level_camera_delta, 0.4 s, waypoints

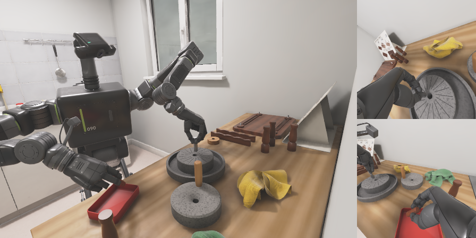R -218 323 484, 34 79 51, 85 -2 -53, 7, tips 16 34 124, 24 56 126, 6 57 125, -11 43 56, -22 42 51. L 48 294 671, 1 100 6, -100 2 -5, 2, tips 16 -38 124, 22 -49 123, 6 -61 125, -10 -43 56, -22 -42 51. Base. Camera 416, -2 29 96, 100 7 0

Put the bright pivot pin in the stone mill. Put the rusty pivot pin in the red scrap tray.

R487509491504503498493t500513496i499493498m499494497r500501500l500500500 L494502488500500500498t498489496i500502499m499510495r500501500l500500500 B500500500
